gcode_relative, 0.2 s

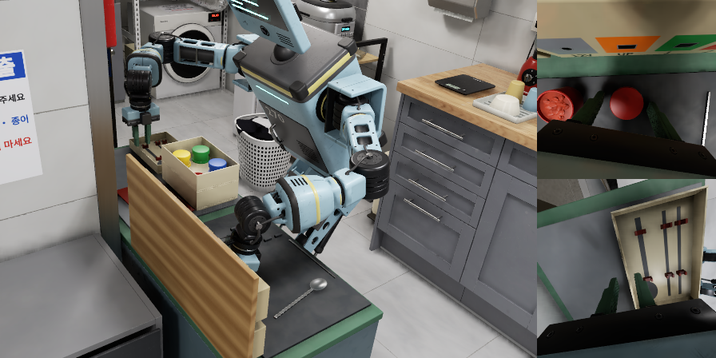R 505 -257 83, 0 0 -100, -100 0 0, 28. L 612 454 23, 20 -5 -98, -26 -97 0, 75. Base. Camera 1186 1276 903, -54 -68 -49, -80 59 8

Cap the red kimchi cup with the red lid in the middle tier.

T2 G91 G1 X-0.3 Y-0.1 Z0.4 A-0.1 B0.2 C0.0 S74.6
